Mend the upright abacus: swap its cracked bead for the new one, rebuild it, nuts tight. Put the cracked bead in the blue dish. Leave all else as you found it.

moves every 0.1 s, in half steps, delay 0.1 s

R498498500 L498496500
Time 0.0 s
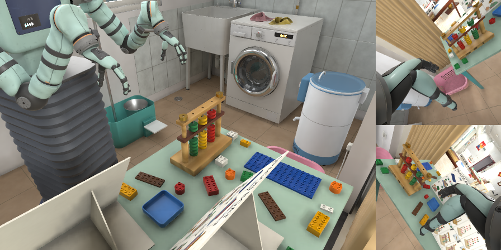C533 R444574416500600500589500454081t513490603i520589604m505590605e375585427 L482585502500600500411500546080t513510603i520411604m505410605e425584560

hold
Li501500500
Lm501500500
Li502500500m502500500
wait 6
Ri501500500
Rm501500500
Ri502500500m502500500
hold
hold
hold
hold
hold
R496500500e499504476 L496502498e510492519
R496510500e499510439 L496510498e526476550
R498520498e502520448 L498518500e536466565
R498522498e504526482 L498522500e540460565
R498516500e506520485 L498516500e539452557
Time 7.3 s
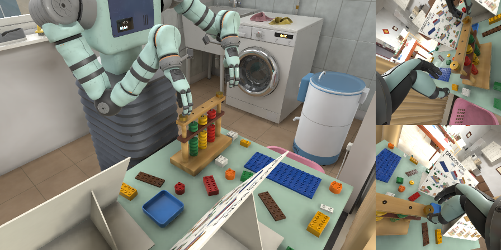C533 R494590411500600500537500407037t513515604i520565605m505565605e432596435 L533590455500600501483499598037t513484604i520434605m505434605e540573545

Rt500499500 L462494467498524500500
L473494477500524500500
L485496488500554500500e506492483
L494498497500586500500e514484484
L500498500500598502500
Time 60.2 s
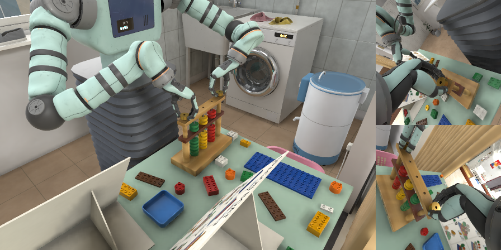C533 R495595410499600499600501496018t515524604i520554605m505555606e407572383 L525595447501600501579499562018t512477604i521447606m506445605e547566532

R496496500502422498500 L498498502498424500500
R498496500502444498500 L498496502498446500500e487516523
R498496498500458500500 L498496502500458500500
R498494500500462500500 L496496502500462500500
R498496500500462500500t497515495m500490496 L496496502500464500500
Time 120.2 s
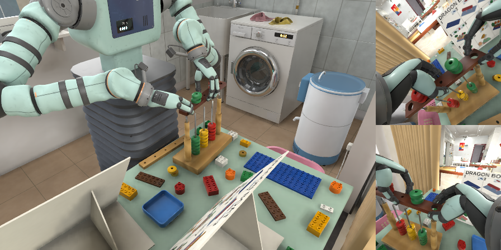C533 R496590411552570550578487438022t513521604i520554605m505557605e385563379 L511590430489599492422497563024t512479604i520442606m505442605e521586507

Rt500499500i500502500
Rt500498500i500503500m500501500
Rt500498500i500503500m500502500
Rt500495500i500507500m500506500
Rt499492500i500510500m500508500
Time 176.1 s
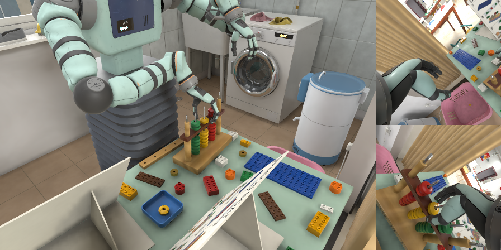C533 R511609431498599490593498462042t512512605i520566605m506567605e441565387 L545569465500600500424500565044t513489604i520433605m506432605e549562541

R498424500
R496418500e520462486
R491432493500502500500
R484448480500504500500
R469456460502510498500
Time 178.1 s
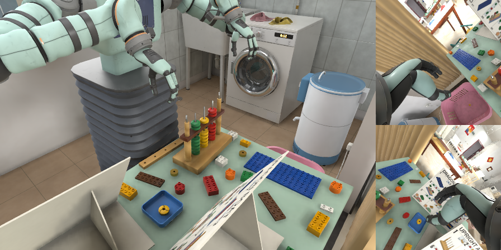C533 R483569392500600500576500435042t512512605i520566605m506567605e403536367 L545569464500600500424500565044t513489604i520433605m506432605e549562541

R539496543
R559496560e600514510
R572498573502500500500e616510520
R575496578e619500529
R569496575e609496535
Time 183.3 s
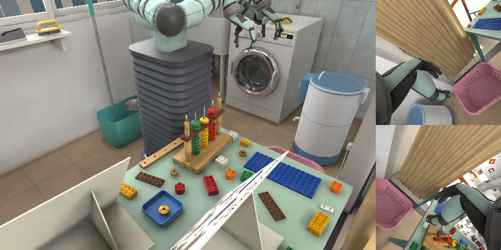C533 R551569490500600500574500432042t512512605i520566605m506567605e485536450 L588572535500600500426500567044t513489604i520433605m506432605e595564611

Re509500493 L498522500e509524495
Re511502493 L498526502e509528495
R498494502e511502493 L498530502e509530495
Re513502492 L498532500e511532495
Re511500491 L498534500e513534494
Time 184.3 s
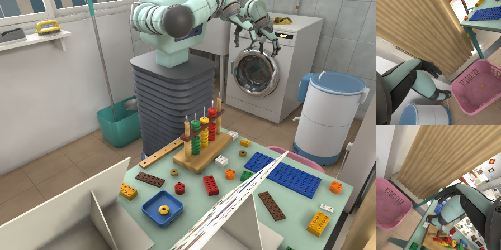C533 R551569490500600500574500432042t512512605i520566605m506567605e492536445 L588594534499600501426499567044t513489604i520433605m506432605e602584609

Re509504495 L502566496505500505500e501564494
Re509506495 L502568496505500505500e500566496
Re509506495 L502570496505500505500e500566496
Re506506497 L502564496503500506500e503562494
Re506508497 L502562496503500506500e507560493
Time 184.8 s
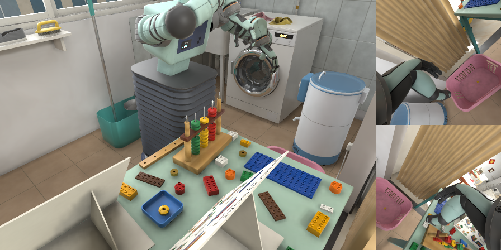C533 R551568490500600500574500432042t512512605i520566605m506567605e493536444 L589612533494600506426492567044t513489604i520433605m506432605e602598608

Re506512497 L502564496505500505500e509558491
Re506512499 L502560496505500505500e509556489
R498498502e506514499 L502556496503500504500e511552489
Re506516499 L500552498503500504500e513550490
R498498500e506516499 L500546498504500502500e509544491
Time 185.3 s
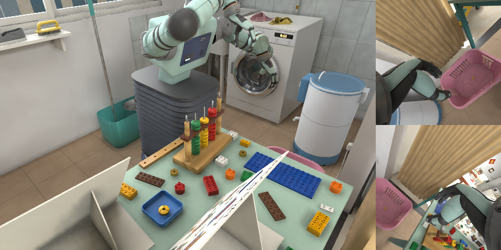C533 R551569490500600500574500432042t512512605i520566605m506567605e494538444 L590630532489599510427485567044t513489604i520433605m506432605e605613606

Re504514498 L500540498504500502500e503540494
Re504512498 L498534500504500502500e500536496
Re504512498 L498528500502500502500e500532496
R498500500 L498520500502500502500e498524496
L498512500e498518498
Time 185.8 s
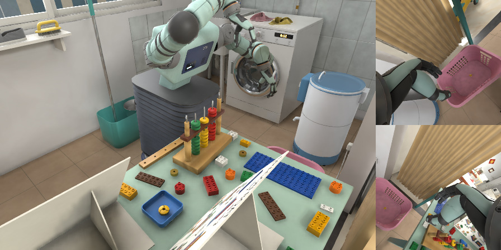C533 R551569490500600500574500432042t512512605i520566605m506567605e495540444 L591641532486598513427481566044t513489604i520433605m506432605e607624605

L498504500e496512498
R498500502 Le496508498
hold
hold
L494526499t500502500i500498500m499498500
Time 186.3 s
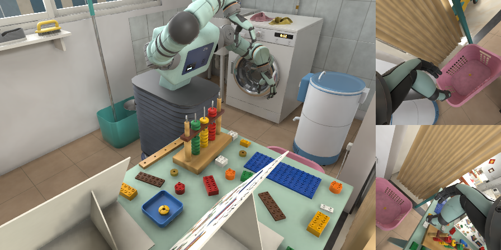C533 R551569490500600500574500432042t512512605i520566605m506567605e495540444 L591642532486598513427481566044t513489604i520433605m506432605e607624604

L492554501498500498500t500507500i500493500m499493500
L490576503497500496500t500508500i500492500m500492500
L486590502495500495500
L484596502495500493500
L486598502495500493500
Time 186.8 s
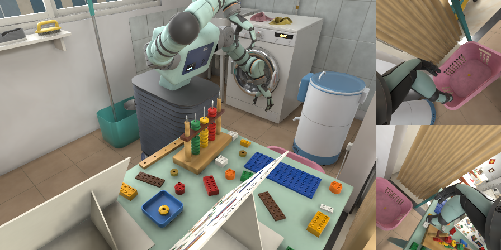C533 R551569490500600500574500432042t512512605i520566605m506567605e495541444 L588661532488599510427484567059t513496604i520425605m506425605e592640610

L486598502495500493500
L486600502495502493500
L486598502493502495500
L486598502493500495500e482504516
L486598502495500495500e483508506
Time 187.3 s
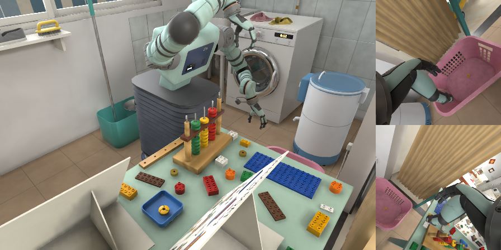C533 R551569490500600500574500432042t512512605i520566605m506567605e495541444 L585689532493600506427491567060t513497604i520424605m506424605e580645619

L488598501495500495500e482512500
L486598502493500495500e481514494
L488596503495500493500e479516487
L490592501495500495500e478518481
L492586501494500497500e481516477
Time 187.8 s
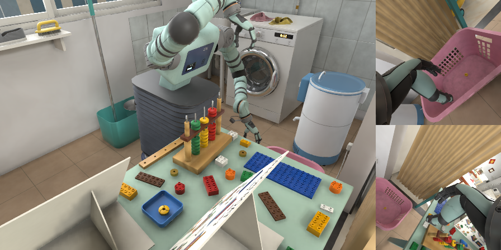C533 R551569490500600500574500432042t512512605i520566605m506567605e495541444 L582717532499600502426498568060t513497604i520424605m506424605e574649619

L494578503e485516474
L496570502e487516470
L498568500e488516466
L498566500e486514464
L500556502e488514464
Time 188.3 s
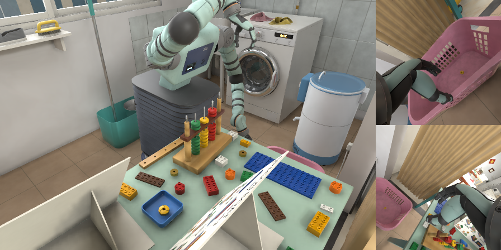C533 R551569490500600500574500432042t512512605i520566605m506567605e495541444 L581739532499600500426499568060t513497604i520424605m506424605e569653612

L500544502
L498524502
hold
L500498500
L500498500
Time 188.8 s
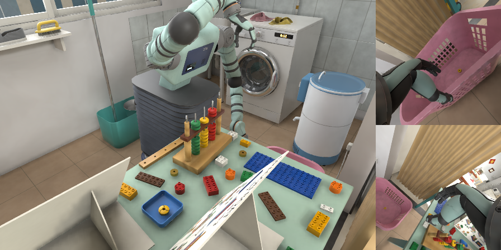C533 R551569490500600500574500432042t512512605i520566605m506567605e495541444 L581747532499600500426499568060t513497604i520424605m506424605e567656606

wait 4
L500496500
L500498498
hold
hold
hold
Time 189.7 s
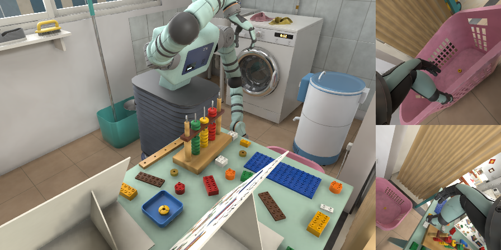C533 R551569490500600500574500432042t512512605i520566605m506567605e495541444 L581747532499600500426499568060t513497604i520424605m506424605e567656605

L498512502t500494500i500505500m500506500
L498526504i500510500m500510500
L498528502i500505500m500505500
L498524502t500495500i500505500m500505500
L498520502t500496500
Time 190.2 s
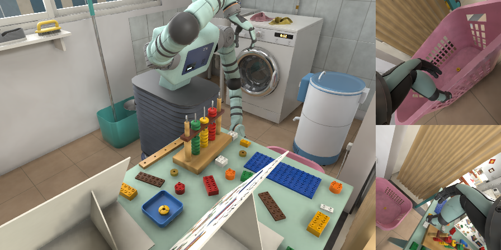C533 R551569490500600500574500432042t512512605i520566605m506567605e495541444 L581753532499600500426499568047t513492604i520432605m506431605e565657602

L500516500t500498500i500502500m500502500
L498514500t500490499i500505499m500505499
L498514502t500499500i500501500m500501500
L500514500t500491499i500505500m500504499
L500514500t500503500i500498500m500498500
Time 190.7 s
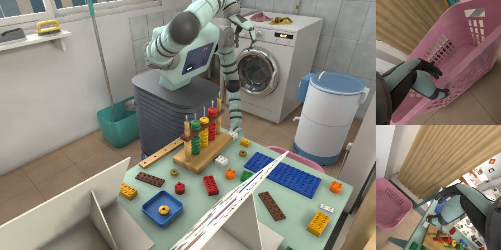C533 R551569490500600500574500432042t512512605i520566605m506567605e495541444 L581759532499600500426499568035t513484604i520436605m506436605e562658596

L500508500
hold
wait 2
Lt500497500i500503500m500502500
Lt500495500i500505500m500504500
Lm500504500
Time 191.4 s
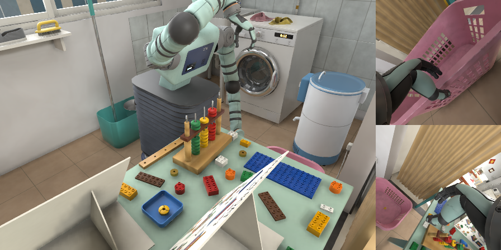C533 R551569490500600500574500432042t512512605i520566605m506567605e495541444 L581760532499600500426499568038t513486604i520436605m506435605e561658594

Lt500496500i500504500m500504500
Lt500497500i500504500m500504500
Lt500497500i500504500m500504500
Lt500497500i500504500m500504500
Lt500497500i500504500m500504500
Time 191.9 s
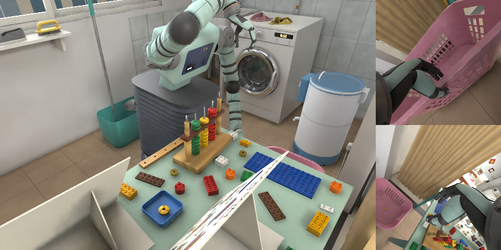C533 R551569490500600500574500432042t512512605i520566605m506567605e495541444 L581760532499600500426499568027t513481604i520442605m506441605e561658594

Lt500497500i500504500m500504500
Lt500497500i500504500m500504500
Lt500496500i500499500m500499500
Lm500499500
Lt500496500
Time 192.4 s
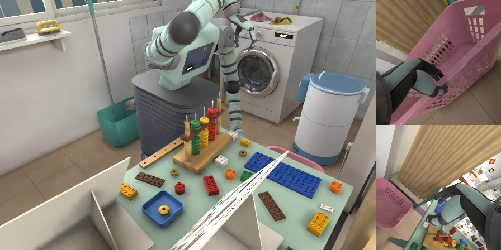C533 R551569490500600500574500432042t512512605i520566605m506567605e495541444 L581760532499600500426499568019t513476604i520445605m506445605e562658594

Lt500496500
Lt500499500i500501500m500501500
Lt500493498i499504499m500504499
Lt501487495i499507498m499507497
Lt501485495i499508498m499508497
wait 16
L500494502t501482493i499509497m500509497
Lt502481493
L500492500t502480492i499510497m500510496
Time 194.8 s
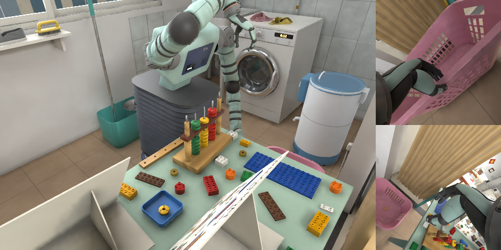C533 R551569490500600500574500432042t512512605i520566605m506567605e495541444 L581760533499600500426499568014t513473604i520446605m505445605e562658595

L500490500
L500490500
L500488500
L498486500
L498486500
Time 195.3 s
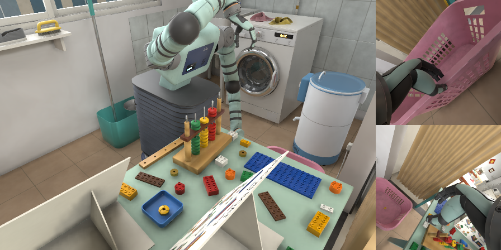C533 R551569490500600500574500432042t512512605i520566605m506567605e495541444 L581760533499600500426499568014t513473604i521446605m506446605e562658596

hold
hold
L500492500
Lt502486495m499507498
Lt502485494m499508497
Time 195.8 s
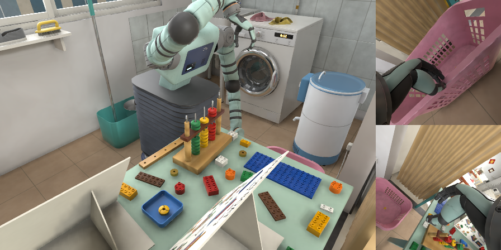C533 R551569490500600500574500432042t512512605i520566605m506567605e495541444 L581758532499600500426500567007t513468603i520450604m506448604e562658597

hold
L500498502
L500492502t501493497i499501500m500502499
L500482502t500509501i500490502m500492501
L498472502t499523502i500482501m500483501e516494520
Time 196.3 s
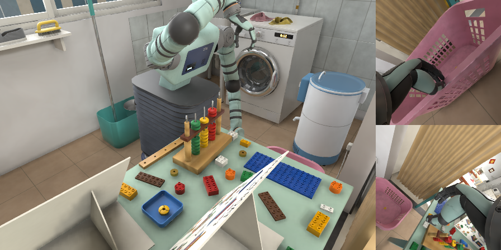C533 R551569490500600501574500432042t512512605i520566605m506567605e495541444 L581757532499600500426499568004t514465601i519449604m505448604e563658598

L498462502t499525503i501483501m500483501
L500438502
L500414500i500496500
L498404500e526478552
L500400500e527478544
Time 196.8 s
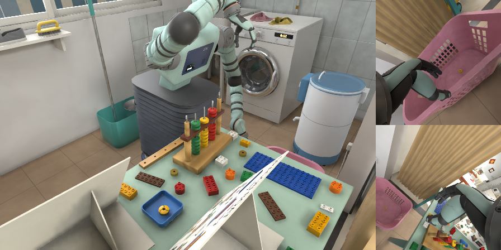C533 R551569490500600500574500432042t512512605i520566605m506567605e495541444 L581741532499600500426499568045t513489604i520432605m505431605e567655608

L500398500e521480539
L502396498e518480532
L506396497e517482524
L509396495e518484518
L513398494e521486511
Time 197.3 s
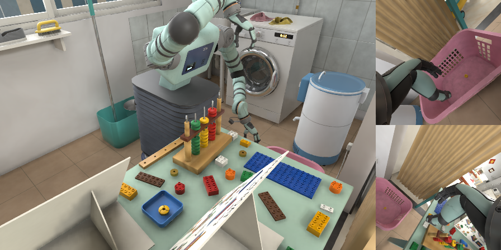C533 R551569490500600500574500432042t512512605i520566605m506567605e495541444 L582710532499600500426499568046t513490604i520432605m505431605e573648620

L517398492e522488503
L521398490500500498500e523490495
L526400489e526492487
L528400487e527492479
L528400487e527494473
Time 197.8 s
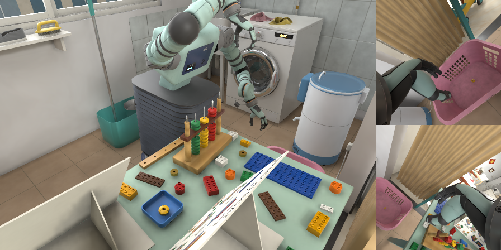C533 R551569490500600500574500432042t512512605i520566605m506567605e495541444 L588685529500600500426500568046t513490604i520432605m505431605e579646620

L528402487e528494467
L528402487e531494459
L528400487e534492452
L528402487e537490446
L528402487e543482443
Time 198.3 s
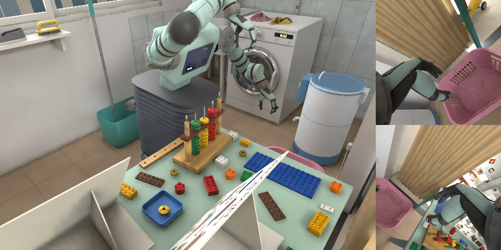C533 R551569490500600500574500432042t512512605i520566605m506567605e495541444 L597656526500600500427500568046t513490604i520432605m505431605e589643609

L528400487e551470442
L528400487
L526406489
L519422490e565424476
L513442494e553426492
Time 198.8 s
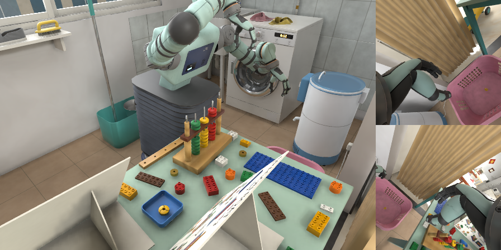C533 R551569490500600500574500432042t512512605i520566605m506567605e495541444 L604632523500600500426500568046t513490604i520432605m505431605e602633598

L506466499
hold
L498496500
hold
hold
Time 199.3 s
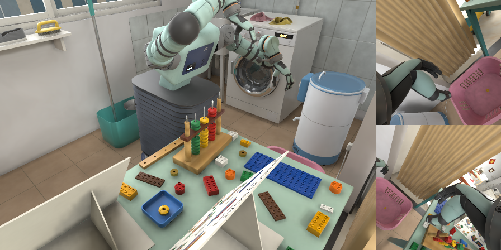C533 R551569490500600500574500432042t512512605i520566605m506567605e495541444 L605627522500600500426500568046t513490604i520432605m505431605e609622597

hold
hold
L496498502
hold
L496496500
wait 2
R498498500
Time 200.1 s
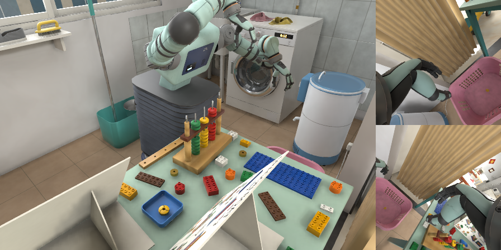C533 R551569490500600500574500432042t512512605i520566605m506567605e495541444 L605627522500600500426500568046t513490604i520432605m505431605e609622597

L498492502e505482505
Re502504496 L498486502e510460513
R496498502e502502496 L496480502e508454515
R496500502e502504496 L496478502e503458512
Re502502496 L498476500e499460510
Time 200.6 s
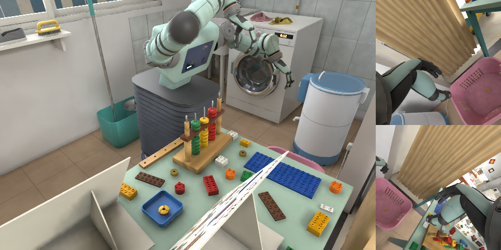C533 R551569490500600500574500432042t512512605i520566605m506567605e495540444 L605624522500600500426500568046t513490604i520432605m505431605e611612601

Re500502496 L498474500e497456510
R498500500e500502496 L498470500500500498500e495454511
Re500502496 L498466502e493452511
Re500502498 L496464502e491452511
Re498502498 L496464500e491452509
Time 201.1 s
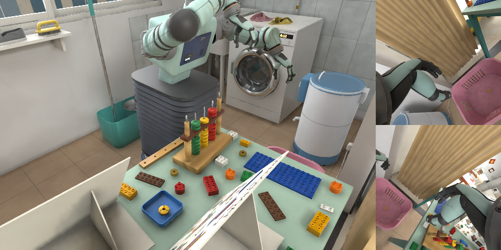C533 R551569490500600500574500432042t512512605i520566605m506567605e495538444 L605617522501600500426501568046t513490604i520432605m505431605e611601604

Re496502500 L498462500e489448509
Re496504500 L498460500e489448509
Re496504502 L498456500498500500500e489446509
Re494504501 L498456502e489448507
Re494504503 L498454502e491448505
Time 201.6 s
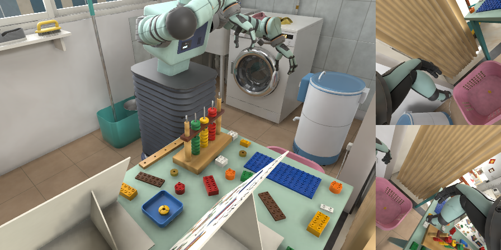C533 R551569490500600500574500432042t512512605i520566605m506567605e493537444 L605606522501600500426501568046t513490604i520432605m505431605e608585607

Re494504503 L498454500e492448503
Re491506505 L498454500e492448501
Re491506505 L498456500e492450503
Re491506505 L498456502e490454501
Re489506507 L496460502e490458501
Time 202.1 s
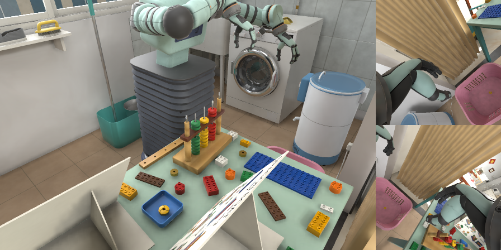C533 R551569490500600500574500432042t512512605i520566605m506567605e491537445 L605594522501600500426501568046t513490604i520432605m505431605e606570608

Re489508507 L496462500e490456501
Re489506509 L498460500e490454501
Re487506510 L498458500e490454501
Re487506510 L498460500e490456501
R496496502e487506510 L498462502e492458501
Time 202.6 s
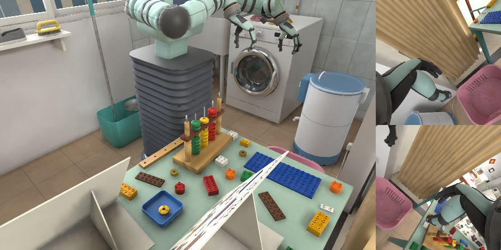C533 R551569490500600500574501432042t512512605i520566605m506567605e487537448 L605582522501600500426501568046t513490604i520432605m505431605e603554610

Re487506510 L498464502e492460501
Re484502512 L498466500e492462499
Re484502512 L498470500e492464499
Re489502511 L498472500502500500500e494468499
Re491500507 L498476500e496474498
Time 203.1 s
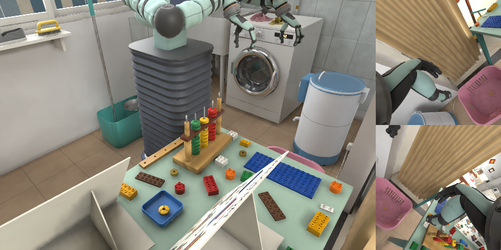C533 R551569490500600500574501432042t512512605i520566605m506567605e484537450 L605575522501600500426501568046t513490604i520432605m505431605e601545610

R498496500e493498505 L498480500e498478500
Re495498505 L498482500e498482500
L498484502e498486500
Le500490500
hold
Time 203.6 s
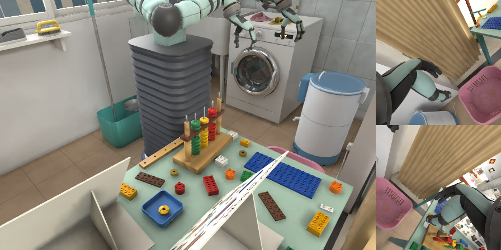C533 R551569490500600500574500432042t512512605i520566605m506567605e482536452 L605571522501600500426500568046t513490604i520432605m505431605e600539611

hold
L498494500
hold
hold
R481494488500492500500
R467494474500482500500
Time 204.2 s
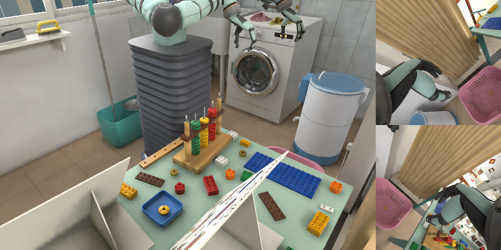C533 R551569490500600500574500432042t512512605i520566605m506567605e482536452 L605571522501600500426500568046t513490604i520432605m505431605e600539611

R452496460500474500500
R441496453500470500500
R440496450500468498500
R440496448500466500500
R440496448498466500500
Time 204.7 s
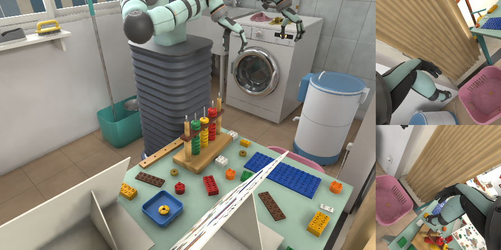C533 R536569478500600501590500456042t512512605i520566605m505567605e452540445 L605571522501600500426500568046t513490604i520432605m505431605e600539611

R442498451500466500500e395494503
R442498451500466502500
R442496449500466502500
R442496451500466500500
R443498453500468500500
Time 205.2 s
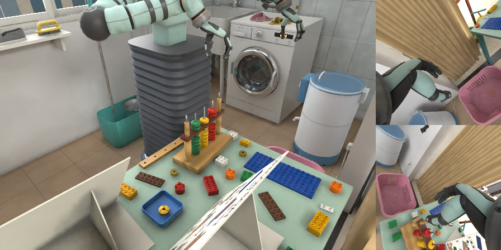C533 R522569465500600500599500484042t512512605i520566605m505567605e429536446 L605571522501600500426500568046t513490604i520432605m505431605e600539611

R456496462498474500500
R469496474498482500500
R483496488
R496496498500498500500
R500498502
